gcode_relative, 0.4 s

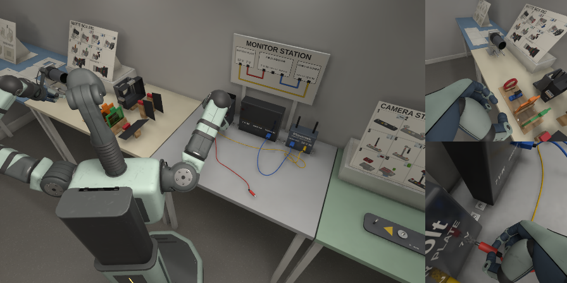R 592 -376 40, 73 17 -66, -42 -65 -64, 3, tips 15 27 90, 16 46 92, 6 38 52, -9 36 47. L 472 333 315, 44 -60 -67, -54 -77 33, 11, tips 15 -23 91, 15 -56 92, 5 -37 62, -8 -33 56. Base. Camera -449 -289 955, 70 -3 -71, -3 -100 1

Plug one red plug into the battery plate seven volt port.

T1 G91 G1 X4.9 Y-3.0 Z-1.5 A0.3 B0.4 C0.1 S0.0
T2 G91 G1 X0.0 Y0.0 Z0.0 A0.0 B0.0 C0.0 S11.3
